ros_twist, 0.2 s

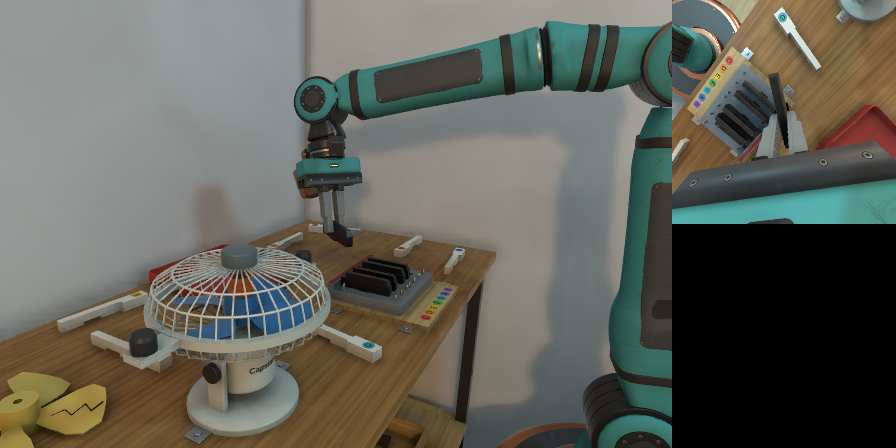R 600 43 149, -20 22 -96, 72 70 1, 11. Camera 344 803 373, 30 -91 -27, -95 -32 2

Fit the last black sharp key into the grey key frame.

twist: {linear: {x: -0.122, y: -0.225, z: -0.084}, angular: {x: 0.01, y: 0.01, z: 1.08}}
gripper: {position: 0.000}
